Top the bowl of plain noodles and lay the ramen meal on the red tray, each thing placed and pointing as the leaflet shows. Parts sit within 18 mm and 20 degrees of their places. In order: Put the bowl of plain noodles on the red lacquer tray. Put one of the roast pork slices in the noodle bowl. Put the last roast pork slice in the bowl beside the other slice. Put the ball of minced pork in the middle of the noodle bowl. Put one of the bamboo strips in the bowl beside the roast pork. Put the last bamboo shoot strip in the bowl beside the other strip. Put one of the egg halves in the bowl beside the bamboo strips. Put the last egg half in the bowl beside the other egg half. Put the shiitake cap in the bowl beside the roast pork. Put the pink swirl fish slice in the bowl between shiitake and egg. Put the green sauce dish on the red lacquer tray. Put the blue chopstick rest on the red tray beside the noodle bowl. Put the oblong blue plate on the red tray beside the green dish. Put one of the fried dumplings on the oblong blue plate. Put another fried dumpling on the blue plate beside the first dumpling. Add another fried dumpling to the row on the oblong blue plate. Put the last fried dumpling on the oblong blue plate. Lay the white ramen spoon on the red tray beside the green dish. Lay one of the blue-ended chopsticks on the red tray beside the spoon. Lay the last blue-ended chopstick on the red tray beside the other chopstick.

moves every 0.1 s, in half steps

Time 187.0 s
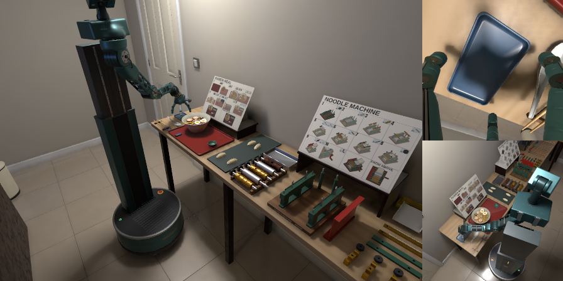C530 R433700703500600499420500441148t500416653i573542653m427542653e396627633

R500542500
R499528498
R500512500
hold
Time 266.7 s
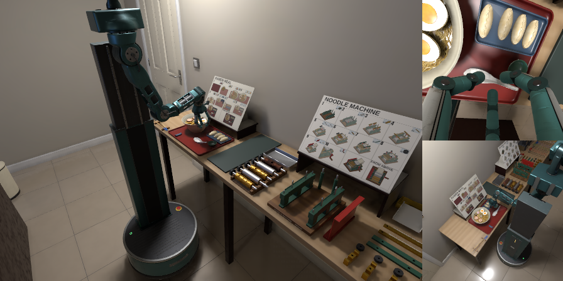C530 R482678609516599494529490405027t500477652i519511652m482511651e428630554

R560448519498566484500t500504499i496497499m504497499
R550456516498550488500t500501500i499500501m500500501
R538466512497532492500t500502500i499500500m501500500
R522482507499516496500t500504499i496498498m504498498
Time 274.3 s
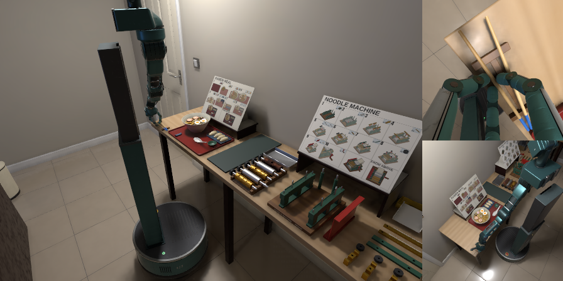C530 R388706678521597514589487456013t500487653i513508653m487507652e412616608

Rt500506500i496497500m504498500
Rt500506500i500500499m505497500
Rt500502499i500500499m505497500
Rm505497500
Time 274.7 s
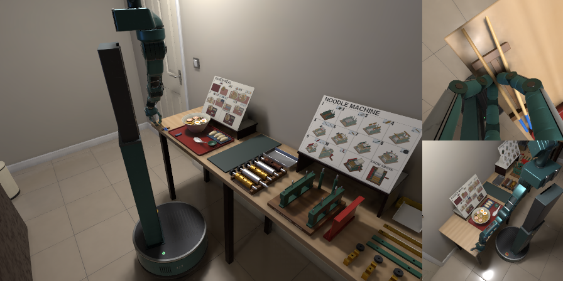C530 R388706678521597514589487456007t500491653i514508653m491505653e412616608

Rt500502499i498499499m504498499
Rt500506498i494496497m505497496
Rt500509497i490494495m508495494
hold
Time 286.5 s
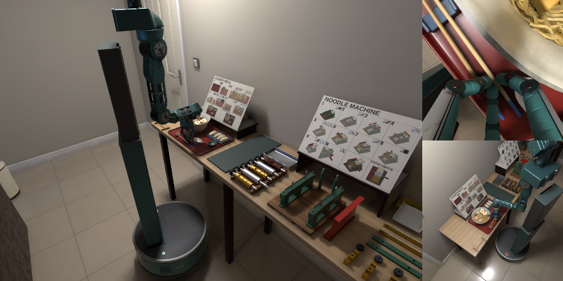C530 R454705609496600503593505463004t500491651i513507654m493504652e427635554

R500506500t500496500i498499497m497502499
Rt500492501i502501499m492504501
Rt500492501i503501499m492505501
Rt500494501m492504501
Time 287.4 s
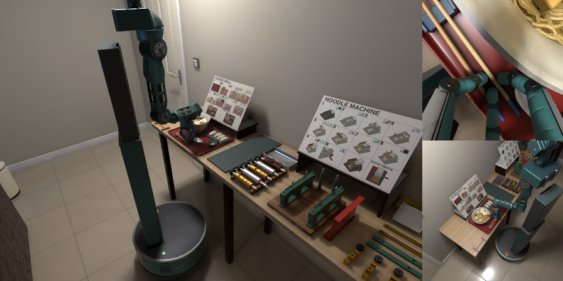C530 R454705609497600504593504463019t500482653i515509652m485509652e427635554

R495480498t500499500
R488458496t500497500i502501500m498501500
R464448489t500492500i507504500m493504500
R439448484t500498500i502501500m498501500
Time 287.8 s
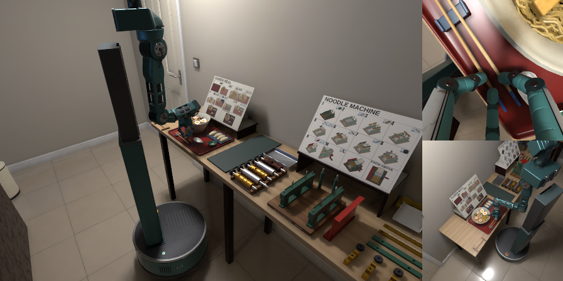C530 R450698608497600504593504463024t500479653i517510652m483510652e424634551

R424450478t500495500i505503500m495503500
R420454478t500491500i508505500m492505500
R418458478t500485500i513508500m487508500
R420460480t500483500i516509500m484509500
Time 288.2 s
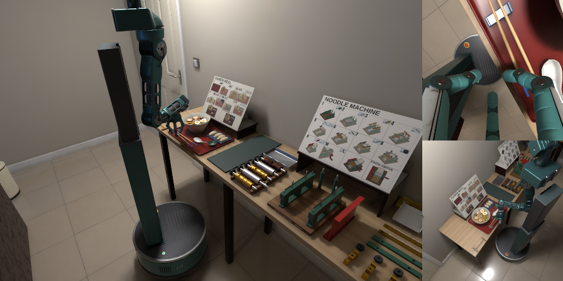C530 R433688603498600503593503463044t500469653i526515652m474515652e419632537

R427464481t500483500i516509500m484509500
R438470482t500486500i513507500m487507500
R453478487
R466484493
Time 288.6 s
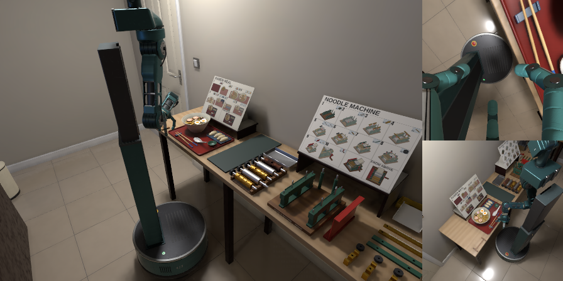C530 R421682600498600503593503463079t500452653i541524653m459524652e424629527

R482492496
hold
hold
hold
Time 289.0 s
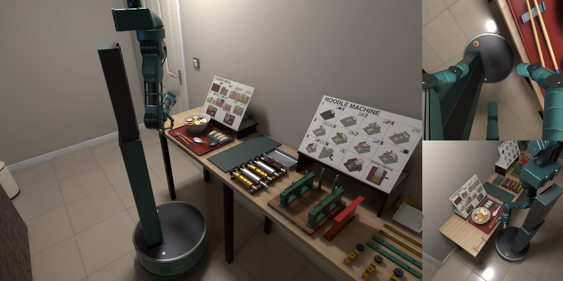C530 R418680599497600503593504463084t500449653i543525653m457525652e426628526

hold
hold
hold
hold
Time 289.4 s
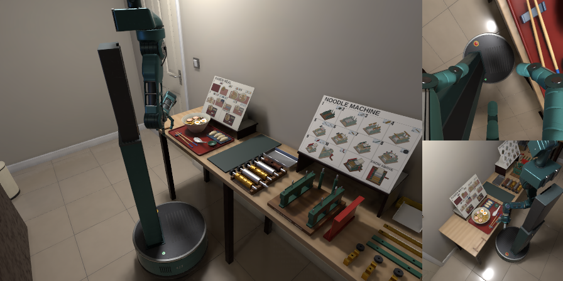C530 R418680599497600503593504463084t500449653i543525653m457525652e425628526

hold
hold
hold
hold
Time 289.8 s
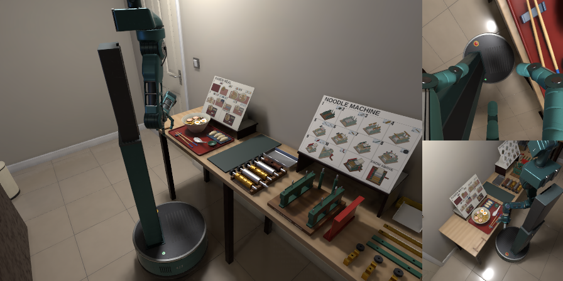C530 R418680599497600503593504463084t500449653i543525653m457525652e425628526

done
